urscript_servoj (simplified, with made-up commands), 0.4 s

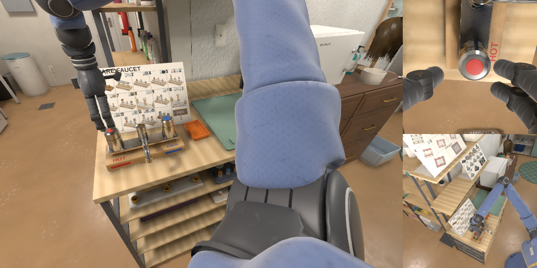R joints -32 139 39 116 -66 33 6, 666 -327 183, 0 1 -100, -84 55 0, 59, tips 0 -43 176, 15 38 178, -15 38 178. Torso joints 551. Base. Head -56 37. Camera 104 -78 520, 44 -66 -61, -83 -56 0
servoj([-0.5563, 2.4196, 0.6742, 2.0258, -1.1551, 0.5746, 0.1003])
rq_move(157)
set_thumb([0.000, -0.043, 0.176])
set_index([0.015, 0.038, 0.178])
set_middle([-0.015, 0.038, 0.178])
set_torso([0.551])
set_base([0.000, 0.000, 0.0000])
set_head([-0.9790, 0.6501])

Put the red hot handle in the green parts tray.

servoj([-0.5570, 2.4170, 0.6767, 2.0267, -1.1552, 0.5717, 0.1033])
rq_move(152)
set_index([0.015, 0.041, 0.178])
set_middle([-0.015, 0.041, 0.178])
set_base([0.000, 0.000, 0.0001])
